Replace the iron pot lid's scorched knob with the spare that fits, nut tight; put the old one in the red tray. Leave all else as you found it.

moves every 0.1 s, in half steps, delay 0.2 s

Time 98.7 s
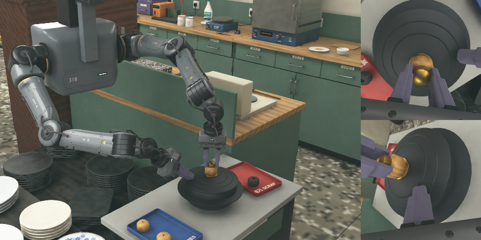C523 R513701597574563522478555419000e392665606 L531693602500600500400500509029e501604670

L498500502500530500500e498500500
L500500502500522500500
hold
L498502500500504500500
hold
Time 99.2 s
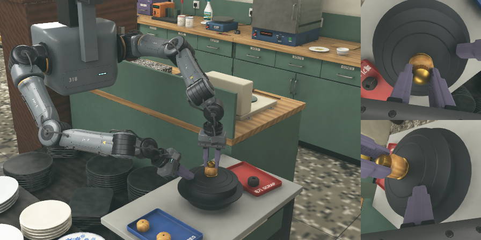C523 R513701597574563522478555419000e392665606 L531693602500600500402500522029e501604670

L498502500500502500527
hold
hold
hold
L500500502
hold
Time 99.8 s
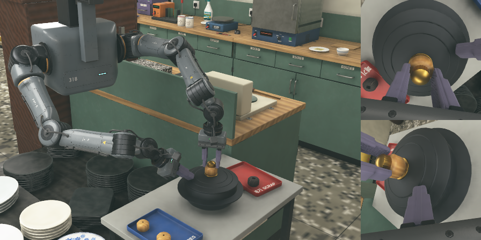C523 R513701597574563522478555419000e392665606 L531693602500600500403500523044e501604670

R496514502 L500496502
R490500499 L500482502
R482484497498500506540 L500466504500498500538
R469464492491502513540 L499456514498490498500
R461456487485504519540 L500452528494482496500
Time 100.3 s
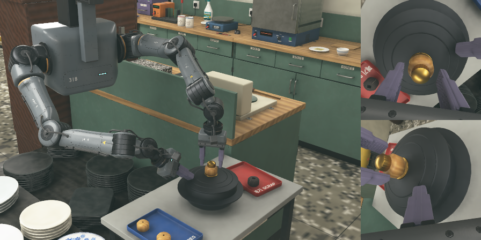C523 R513702597574564522477554419000e392665605 L531691603500600500403500523056e501603670

R457462489482504523540 L501460538490476495500
R455468491480504528540 L499474544489472493500
R451470490480506528540e508456473 L497480546490470495500
R451470486480506528540e508446467 L497480544488470495500
R453468485480506528536e511428463 L497480544486470495500
